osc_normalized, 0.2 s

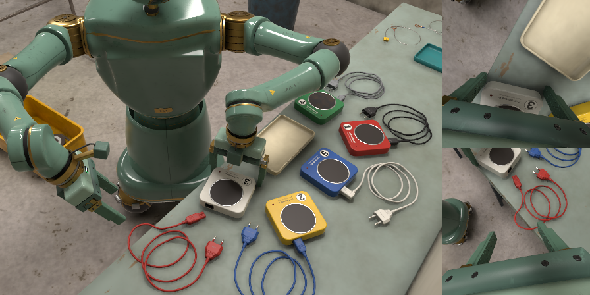R 712 -77 97, -2 51 -86, 95 28 15, 80. L 586 195 12, 5 -2 -100, 42 91 0, 110. Camera 1213 80 798, -67 8 -74, 9 100 3

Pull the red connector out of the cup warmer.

[0.000, 0.000, 0.000, 0.000, 0.000, 0.000, -0.45, -0.003, -0.001, 0.068, 0.000, 0.000, 0.000, -1.00]
